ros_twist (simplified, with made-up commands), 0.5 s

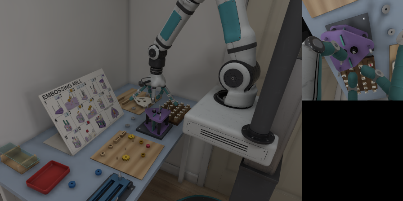R 435 -39 180, 0 1 -100, 43 -90 -1, 33, tips 0 -28 134, 112 -37 130, 13 19 132, -13 19 133, -111 -36 131. Base. Camera -65 792 686, 47 -75 -46, -83 -55 5

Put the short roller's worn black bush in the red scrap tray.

twist: {linear: {x: 0.002, y: -0.017, z: -0.036}, angular: {x: 0.00, y: 0.01, z: -0.03}}
gripper: {position: 0.031}
thumb: {thumb_x: 0.000, thumb_y: 0.016, thumb_z: -0.004}
index: {index_x: -0.002, index_y: 0.000, index_z: 0.001}
middle: {middle_x: 0.004, middle_y: 0.002, middle_z: 0.001}
ring: {ring_x: -0.004, ring_y: 0.003, ring_z: 0.001}
little: {little_x: 0.000, little_y: 0.000, little_z: 0.000}
cmd_vel: {linear: {x: 0.000, y: 0.000}, angular: {z: 0.000}}
